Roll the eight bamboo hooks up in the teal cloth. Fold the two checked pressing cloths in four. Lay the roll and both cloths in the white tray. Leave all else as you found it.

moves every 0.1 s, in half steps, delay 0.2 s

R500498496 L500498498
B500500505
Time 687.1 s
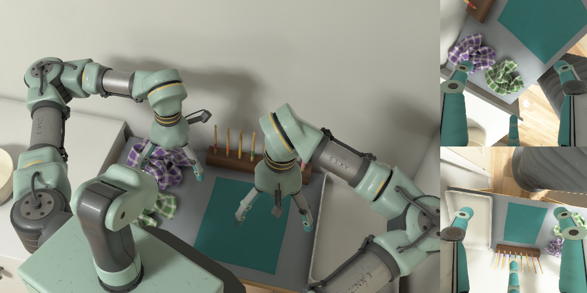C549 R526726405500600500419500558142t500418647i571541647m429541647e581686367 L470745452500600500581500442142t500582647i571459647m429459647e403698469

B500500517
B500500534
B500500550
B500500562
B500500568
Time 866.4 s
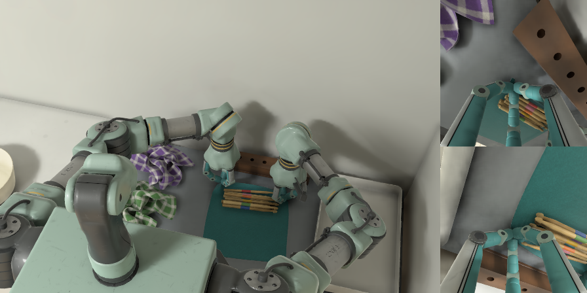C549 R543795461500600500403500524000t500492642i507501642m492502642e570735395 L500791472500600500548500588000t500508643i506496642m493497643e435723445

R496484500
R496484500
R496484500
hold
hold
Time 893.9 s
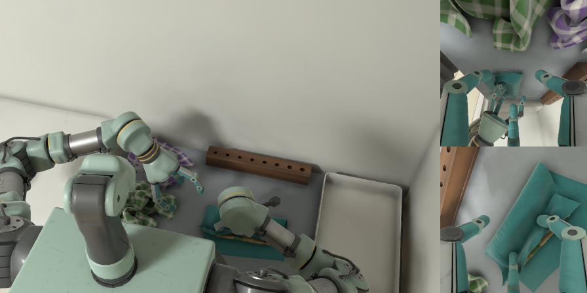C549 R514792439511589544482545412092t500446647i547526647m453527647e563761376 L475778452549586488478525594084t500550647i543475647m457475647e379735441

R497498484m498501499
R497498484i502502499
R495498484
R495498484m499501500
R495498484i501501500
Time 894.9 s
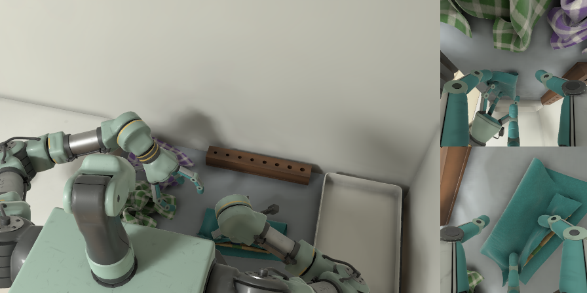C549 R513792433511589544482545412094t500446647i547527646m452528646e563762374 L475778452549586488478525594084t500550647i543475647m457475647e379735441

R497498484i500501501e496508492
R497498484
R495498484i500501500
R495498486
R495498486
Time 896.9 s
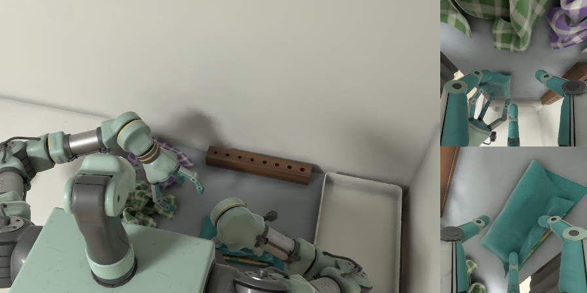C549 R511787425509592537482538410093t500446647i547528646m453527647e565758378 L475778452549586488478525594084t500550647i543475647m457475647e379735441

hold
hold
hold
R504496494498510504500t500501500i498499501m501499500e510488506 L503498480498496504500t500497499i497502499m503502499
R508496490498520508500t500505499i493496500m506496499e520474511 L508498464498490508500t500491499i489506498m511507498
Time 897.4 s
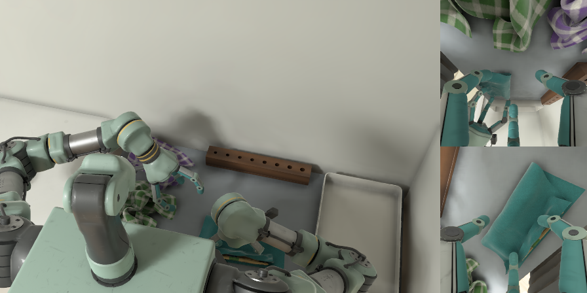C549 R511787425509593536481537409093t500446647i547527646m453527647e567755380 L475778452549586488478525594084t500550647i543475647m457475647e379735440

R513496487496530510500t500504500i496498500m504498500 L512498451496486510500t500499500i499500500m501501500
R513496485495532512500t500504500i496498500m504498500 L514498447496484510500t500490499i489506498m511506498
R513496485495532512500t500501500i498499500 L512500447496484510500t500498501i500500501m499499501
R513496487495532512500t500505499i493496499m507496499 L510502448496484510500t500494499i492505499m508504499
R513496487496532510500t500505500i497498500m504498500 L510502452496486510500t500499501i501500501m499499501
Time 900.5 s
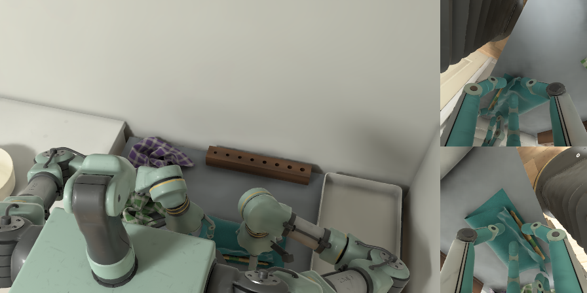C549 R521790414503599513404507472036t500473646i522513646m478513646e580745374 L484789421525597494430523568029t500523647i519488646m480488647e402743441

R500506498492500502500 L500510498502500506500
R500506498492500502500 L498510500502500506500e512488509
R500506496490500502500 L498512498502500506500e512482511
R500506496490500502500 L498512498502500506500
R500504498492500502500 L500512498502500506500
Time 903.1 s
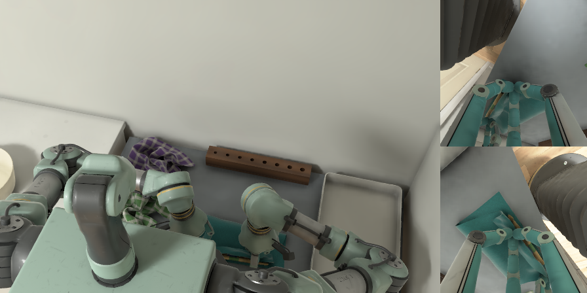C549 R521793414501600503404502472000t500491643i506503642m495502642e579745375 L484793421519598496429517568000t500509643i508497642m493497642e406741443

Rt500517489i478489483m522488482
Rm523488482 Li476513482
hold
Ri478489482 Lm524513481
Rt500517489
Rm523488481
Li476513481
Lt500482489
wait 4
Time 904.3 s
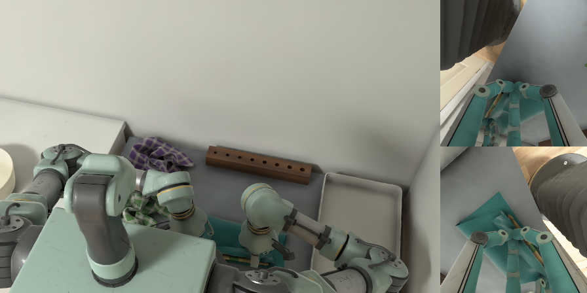C549 R521793414501600503404502472000t500492643i505502642m495502642e579745375 L484793421519598496429517568000t500509643i508497643m494498643e406741443

Lt500482488
hold
L496498500
hold
hold
L498498498
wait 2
R500492500e496504502 L500492500
R500488504 L500488502
R500484506 L500482506
R500482506 L500482506
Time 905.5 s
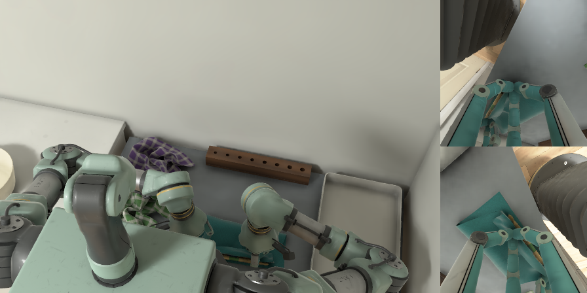C549 R522792414501600503404502472000t500492643i505502642m495502642e579745375 L484793421519598496429517568000t500509643i508497643m494498643e406740443

R500480506 L500480506
R500480506 L500482506
R500484504t500497504i503503505m498503505 L500484504
L500488502
Rt500499503i501502504m499501504
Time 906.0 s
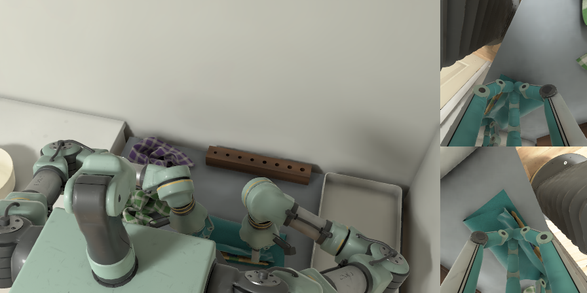C549 R522789416501600503404502472000t500490645i507503645m494503645e580743377 L484789423519598496429517568000t500509643i508497643m494498643e406738444

R498496500t500503501i497499501m503498501
Rt500505500i495498500
Rt500502499i500500499m499501499
R498496498t500498499i502501499m497502498 L498494500
R498494498t500501499i499500499m500500499 L498488504
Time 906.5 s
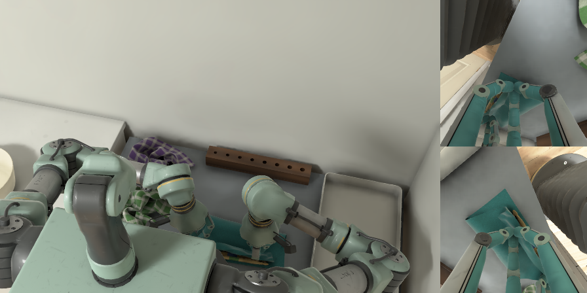C549 R522789416501600503404502472001t500491647i508504647m493504647e580742377 L485789423519598496429517568000t500509643i508497643m494498643e406738444

Rt500496500i503502500m496502500 L500482506
R498492498t500498500i502501500m498501500 L500480508
R498492498t500494500i505503500m495503500 L500480508
R498492500t500499500i502501500m499501500 L500480506
R498492500t500494500i506503500m495503500 L500480506
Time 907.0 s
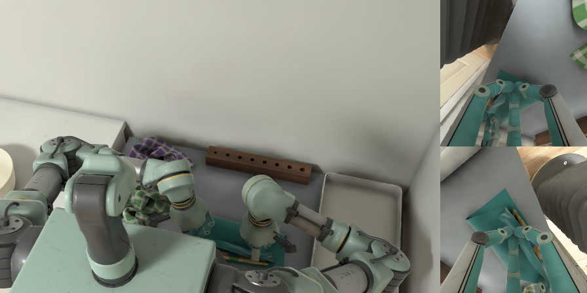C549 R522788416501600503404502472010t500487646i511506647m489506647e580742377 L485786425519598496429517568000t500509643i508497643m494498643e406736445

R498492500t500499500i502501500m498501500 L500480506
R498490500t500494500i506503500m494503500 L500480508
Rt500498500i501501500m498501500 L500480508
R498492500t500493500i506504500m494503500 L500480508
R498492500t500498500i501501500m498501500 L500480508
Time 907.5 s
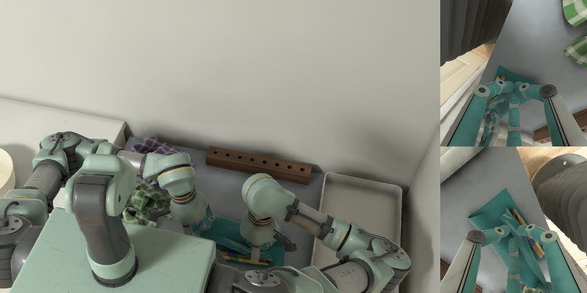C549 R522787416501600503404502472021t500482647i516509647m484509647e580741378 L485782426519598496429517568000t500509643i508497643m494498643e407733446

R498492500t500494500i506503500m494503500 L500480508
R498492498t500499500i502501500m498501500 L500478508
R498492498t500494500i506504500m494504500 L500478508
R498492498m496503500 L500480506
R498492500 L500484504
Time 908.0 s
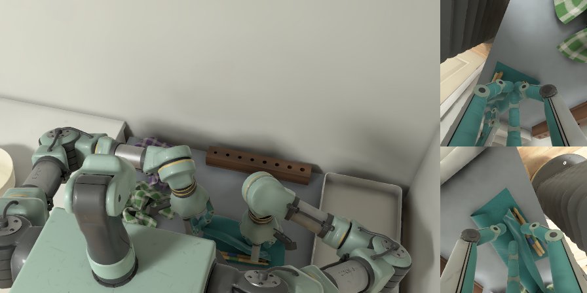C549 R522786416501600503404502472032t500476647i521512647m479512647e580740379 L485779428519598496429517568000t500509643i508497643m494498643e407730447

hold
hold
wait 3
R496498502498500500500t500499500i501500500m499501500
R492500506496500500500t500497500i502501500m498501500
R490502510494500502500
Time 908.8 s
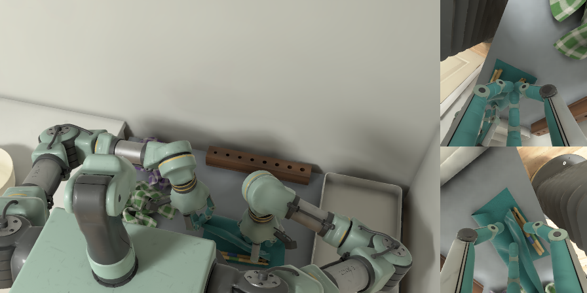C549 R522785416501600503404501472040t500472647i524514647m476514647e580739379 L486777429519598496429517568000t500509643i508497643m494498643e407729448

R490504510494500502500t500497500i503501500m497501500
R490504508494500502500i502501500
R490506506494500502500t500498500i502501500m498501500
R492506506492500502500
R494506504m499501500
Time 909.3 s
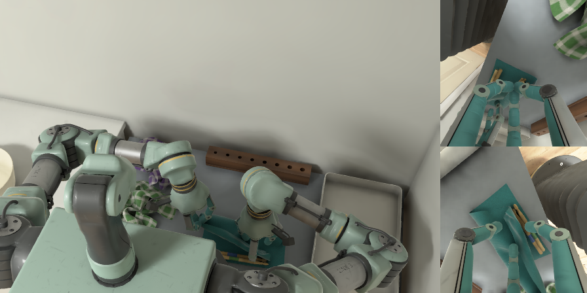C549 R520786418500600498404499472048t500468647i528516647m473516647e578739382 L486777429519598496429517568000t500509643i508497643m494498643e407729448

R494508502494500502500
R494508500
R492510500
R494510500
R494512500
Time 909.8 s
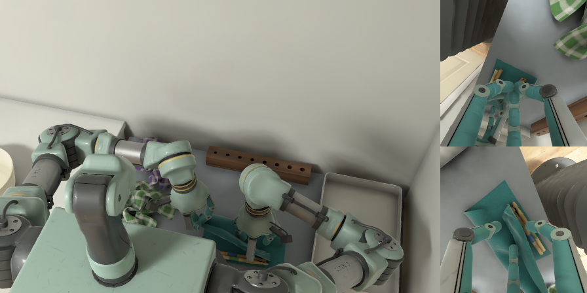C549 R519789419498600494404497472050t500467647i528516647m472516647e577741383 L486777429519598496429517568000t500509643i508497643m494498643e407729448

R496512498498500500500
R496514498
R496514498
hold
R498504498
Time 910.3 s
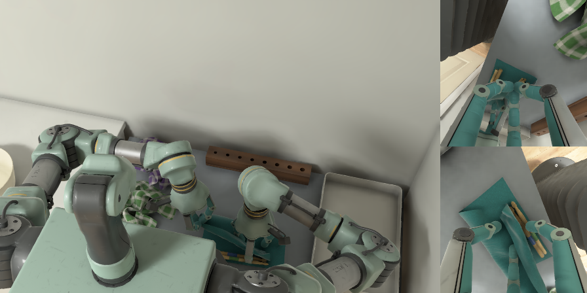C549 R519791419498600494404497472050t500467647i528516647m472516647e576743382 L486777429519598496429517568000t500509643i508497643m494498643e407729448

hold
Ri499500500m501500500
Rt500506499i493496498m507496498
Rt500503500i498499500m502498500
Rt500507498i491495497m509495497
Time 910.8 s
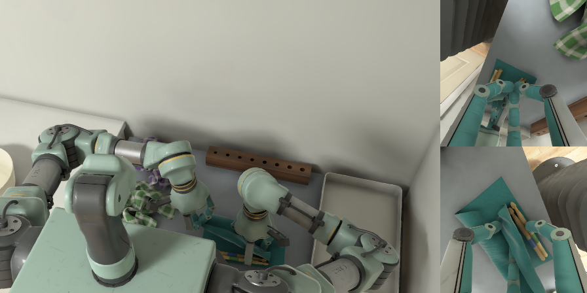C549 R519793419498600493404497472047t500469646i527515646m473516646e576743382 L486777429519598496429517568000t500509643i508497643m494498643e407729448

Rt500502501i499500501m501499501
Rt500505499i494496498m506497498
Rt500501501i500500502m500500502
R498498496t500505498i495497498m506497498
Rt500513494i484491492m516491492
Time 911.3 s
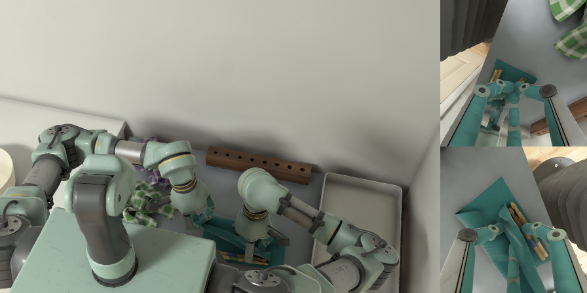C549 R519793419498600493404497472032t500475646i520512645m479512645e576743382 L486777429519598496429517568000t500509643i508497643m494498643e407729448

Rt500520491i476486486m524486486
Rt500495503i506503503m494503503
R498496498t500492505i508505506m492504506
Rt500500501i498500501m502500501
Rt500515493i482490490m518490490
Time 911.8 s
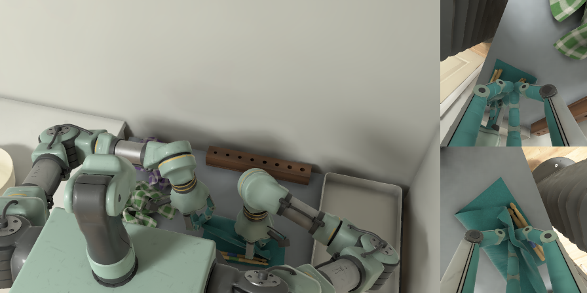C549 R519793419498600493404497472013t500483644i511506642m488506642e576743382 L486777429519598496429517568000t500509643i508497643m494498643e407729448

Rt500500502i503502503m497502503
Rt500500501i500500501m500500501
R498498498t500506498i492496496m509496496
Rt500513494i484491490m516491490
Rt500510496i488494493m512493493
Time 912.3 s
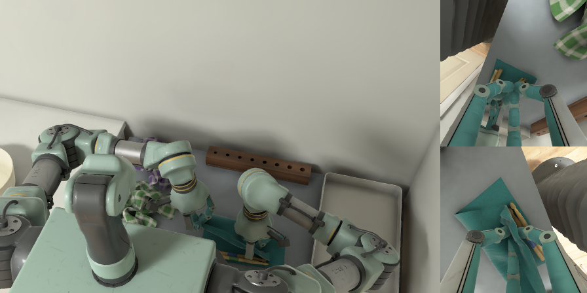C549 R519793419498600493404497472009t500486644i510505643m490505644e576743382 L486777429519598496429517568000t500509643i508497643m494498643e407729448

Rt500515491i481489486m519490486
R498496496t500518489i478487483m522488483
Rt500519489i477487482m523487482
hold
R498498498m523487481
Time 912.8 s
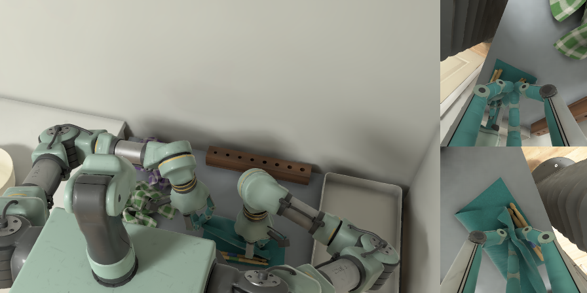C549 R518793418498600493404497472001t500490643i507504642m493503642e576743382 L486777429519598496429517568000t500509643i508497643m494498643e407729448

Rt500519488i476486481
R496498498m524487481
hold
hold
hold
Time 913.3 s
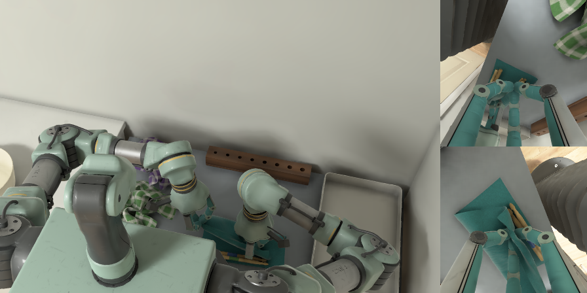C549 R518793418498600493404497472001t500491643i507504643m493504643e576743382 L486777429519598496429517568000t500509643i508497643m494498643e407729448

hold
hold
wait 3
R502484502 L500494504
R504472506e504486510 L502490510
R506460510e503478516 L503488518
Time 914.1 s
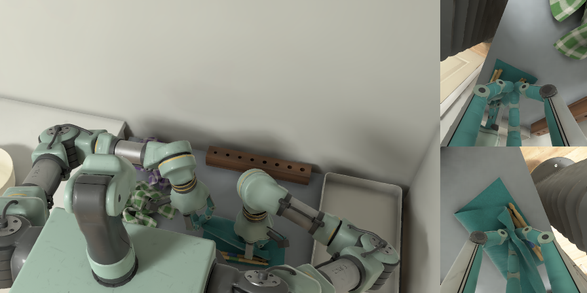C549 R518793418498600493404497472001t500490643i507504643m493504643e576743382 L486777429519598496429517568000t500509643i508497643m494498643e407729448

R505460512 L503488520
R507460516 L503490522
R507464518 L503492524
R509468520 L505494526
R507472522 L505494528
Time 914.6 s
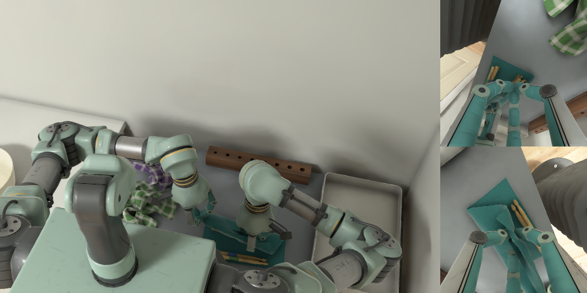C549 R520786421498600493404497472001t500490643i507504643m493504643e577738385 L486775433519598496429517568000t500509643i508497643m494498643e407727449

R509478524 L505494528
R507484524 L507496530
R509490528 L507498532
R509494530498500500500 L508498536502500500500
R510496537 L508500540
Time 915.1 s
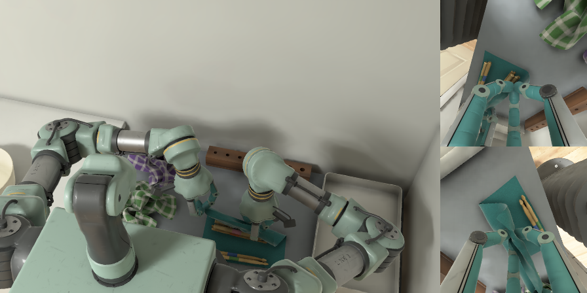C549 R522781426498600493404496472001t500490643i507504643m493504643e577734388 L488775439519598496429517568000t500509643i508497643m494498643e408726449

R510498541498500500500 L510502545504500498500
R512498545 L510506547
R514498545498500500500e479506519 L512506549
R514496547 L512508549502500500500
R512496545 L512508549504500500500
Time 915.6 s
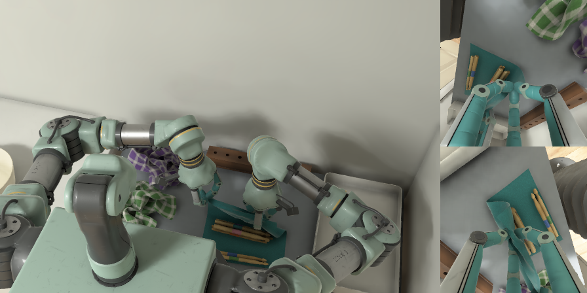C549 R524781434498600492404496472001t500490643i507504643m493504643e575734391 L490776448519598497429516568000t500509643i508497643m494498643e409725449

R512498545498500500500 L510510547
R510498543 L508510544
R508498538 L508512540
R508500536498500500500 L508512536504498498500
R506504534 L508514534
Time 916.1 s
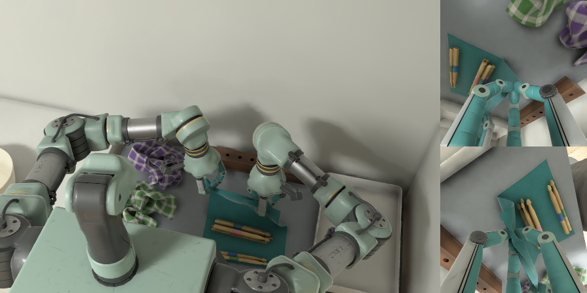C549 R527781444498599490404495472001t500490643i507504643m493504643e571734395 L493778458519598498429515569000t500509643i508497643m494498643e412724449

R509508532 L507518532
R507512530500500500500 L507520532
R507516530 L507524530502500500500
R507520530498500500500 L505526530
R507524528 L505528528504500500500
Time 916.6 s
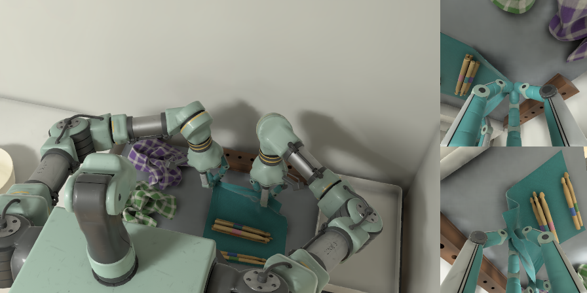C549 R529783451498599489404495472001t500490643i507504643m493504643e567735398 L495782466520598500428514568000t500509643i508497643m494498643e415725449

R507526526498500500500e463524514 L505528528
R505528526 L505530526
R505530524 L505532524502498498500
R505530522500500500500 L505532520
R503522514 L501522514502500498500
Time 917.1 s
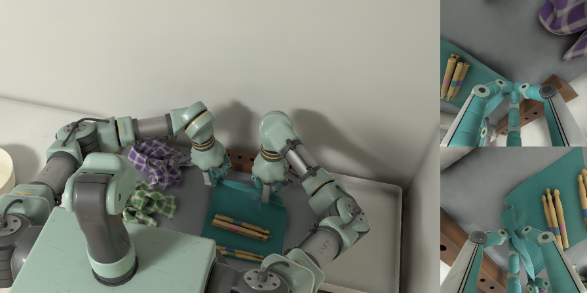C549 R531789458497599487404494472001t500490643i507504643m493504643e561739401 L496789473520598501428513569000t500509643i508497643m494498643e418728447

hold
R498500502500500500500
hold
R498496498
hold
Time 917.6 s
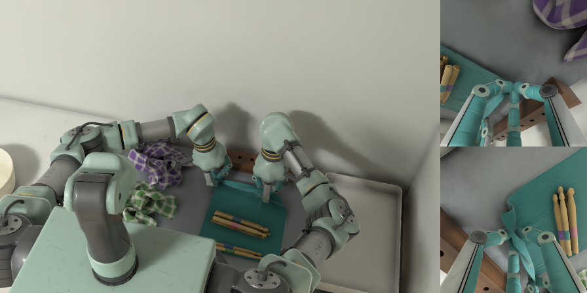C549 R531793460497599487404493472001t500490643i507504643m493504643e558740402 L497793475520598502429513569000t500509643i508497643m494498643e419730447

L498498498
R500498498
Rt500516490i479488484m521488484 L500500498t500485491i479511485m521511485
Rt500514491i481489486m519489486 Lt500487493i482509488m518509488
R498498498t500513493i483490488m517491488 Lt500489494i484508489m516508489
R498498500t500505498i492495496m508496496 L498498500t500496498i492503496m507503496
R498498500t500494502i505503502m495503502 Lt500507502i504496502m494495502
Rt500491503i509505504m490506504 Lt500510503i509494504m490493504
